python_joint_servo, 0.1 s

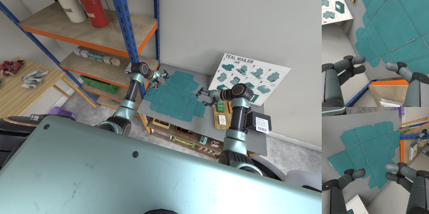R joints 16 4 91 39 -93 -65, 546 -125 184, 19 58 -79, 25 75 62, 40, tips 0 -29 130, 12 28 131, -12 28 131. L joints 19 1 88 27 -78 -42, 619 142 184, 45 -42 -79, -57 54 -62, 40, tips 0 29 130, 12 -28 131, -12 -28 131. Torso joints 811. Base. Head 16 62. Camera 114 14 793, 45 13 -88, 27 -96 0
right.servo_j([0.287, 0.065, 1.594, 0.687, -1.625, -1.129])
right.gripper.move(0.040)
right.move_thumb(0.000, -0.029, 0.130)
right.move_index(0.012, 0.028, 0.131)
right.move_middle(-0.012, 0.028, 0.131)
left.servo_j([0.331, 0.015, 1.532, 0.464, -1.368, -0.741])
left.gripper.move(0.040)
left.move_thumb(0.000, 0.029, 0.130)
left.move_index(0.012, -0.028, 0.131)
left.move_middle(-0.012, -0.028, 0.131)
torso.move(0.811)
base.move(0.000, 0.000, 0.000)
head.move(0.272, 1.084)

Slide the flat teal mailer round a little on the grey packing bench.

right.servo_j([0.290, 0.059, 1.591, 0.680, -1.625, -1.129])
right.gripper.move(0.039)
right.move_thumb(0.000, -0.029, 0.129)
left.servo_j([0.334, 0.020, 1.525, 0.470, -1.365, -0.742])
left.gripper.move(0.041)
left.move_index(0.012, -0.028, 0.130)
left.move_middle(-0.012, -0.028, 0.130)
base.move(-0.006, -0.029, 0.063)
